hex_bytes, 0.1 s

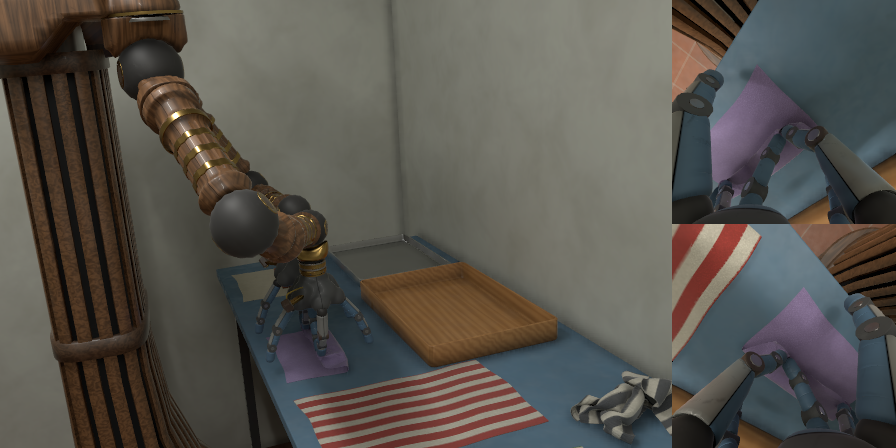R -91 677 1442, 0 100 0, -25 0 97, 0, tips 0 -8 180, 115 0 177, 0 10 180, -115 0 177. L -134 677 1602, 0 100 0, -25 0 97, 0, tips 0 9 180, 116 0 177, 0 -9 181, -116 0 177. Base. Camera 725, -2 26 97, 100 8 0

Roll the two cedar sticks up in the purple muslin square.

814802833800800800FFF800800800800800800800800800800800800810800833800800800FFF800800800800800800800800800800800800800800800
